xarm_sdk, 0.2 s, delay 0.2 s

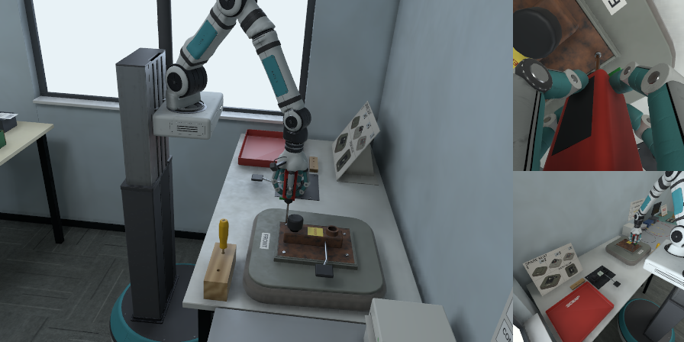R 452 -226 223, -1 -1 -100, 3 100 -1, 39, tips 0 -28 146, 26 -7 146, 14 23 145, -14 23 145, -25 -7 146. Base. Camera 403 -1528 948, -4 89 -45, 100 8 5
arm.set_servo_cartesian([452.1, -226.0, 223.3, -179.2, -0.5, 178.6])
arm.set_gripper_position(208)
arm.move_thumb(0.0, -28.3, 145.9)
arm.move_index(25.7, -7.3, 145.6)
arm.move_middle(14.3, 22.8, 144.9)
arm.move_ring(-14.4, 22.6, 145.3)
arm.move_little(-25.2, -7.3, 145.5)
base.move(0.0, 0.0, 0.0)

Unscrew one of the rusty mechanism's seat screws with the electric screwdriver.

arm.set_servo_cartesian([450.2, -224.8, 215.9, -179.4, -0.7, 178.6])
arm.set_gripper_position(128)
arm.move_thumb(0.0, 3.7, 126.5)
arm.move_index(-14.3, 4.1, 115.7)
arm.move_middle(-7.0, -10.8, 117.0)
arm.move_ring(7.9, -10.9, 116.5)
arm.move_little(13.8, 4.3, 116.5)
